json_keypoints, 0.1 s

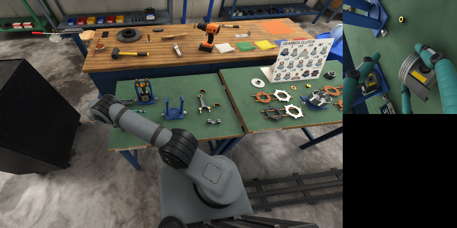R 527 301 57, 34 -62 -71, -93 -10 -35, 88. Camera 9 162 860, 55 -7 -83, -12 -99 0
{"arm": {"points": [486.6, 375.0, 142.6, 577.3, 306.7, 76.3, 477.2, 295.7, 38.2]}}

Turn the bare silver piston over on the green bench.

{"arm": {"points": [499.8, 354.4, 161.6, 577.4, 300.6, 72.1, 480.5, 297.3, 46.4]}}
